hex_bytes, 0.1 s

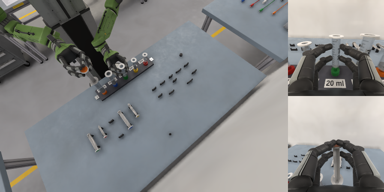R -267 409 287, 74 1 -67, -67 1 -74, 0, tips 18 -6 146, 18 7 146, -18 16 147, -18 -14 147. L -158 588 388, 62 0 -79, -79 0 -62, 16, tips 19 16 145, 18 -16 145, -18 -16 145, -18 16 145. Base. Camera 675, -7 93 37, 100 7 0

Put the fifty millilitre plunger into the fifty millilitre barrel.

7D17FF7BA7F88967F6FFF8008008008008008008008008008008008007E27F87F4800800800FCC800800800800800800800800800800800800800800800
